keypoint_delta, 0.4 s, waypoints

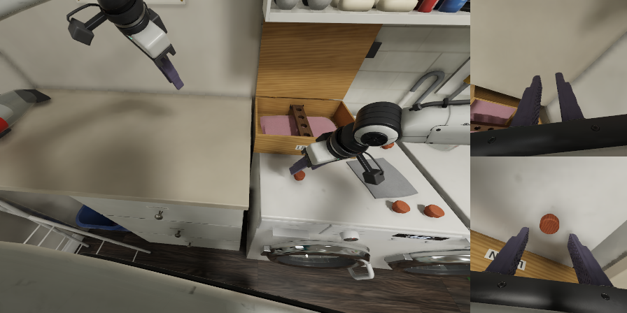R 225 415 308, -9 94 33, -97 0 -26, 66. L -175 201 464, 8 87 49, -72 -29 63, 24. Base. Camera 481, 0 76 65, 100 0 0

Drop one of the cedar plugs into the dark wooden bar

R500533500493499498509499502 L500500500 B500500500
